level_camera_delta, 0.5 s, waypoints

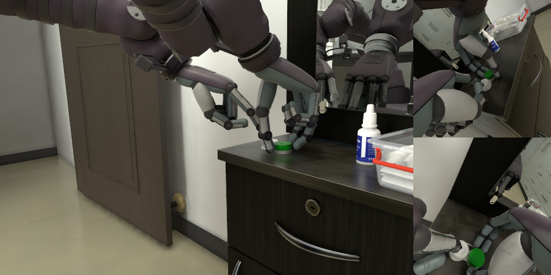R 123 150 622, -1 100 6, 91 -2 40, 32, tips 15 19 140, 23 65 141, 6 65 140, -9 32 70, -23 32 62. L 24 157 681, 18 98 -2, -97 18 14, 0, tips 35 -89 105, 29 -120 140, 5 -32 67, -9 -30 61, -22 -30 56. Camera 789, -1 21 98, 100 4 0

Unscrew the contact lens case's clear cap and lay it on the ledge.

R501499500500495500490t500505500i500496500m501495501r500500500l500500500 L498506500501500503500t500500501i498511503m500500500r500499500l500500500
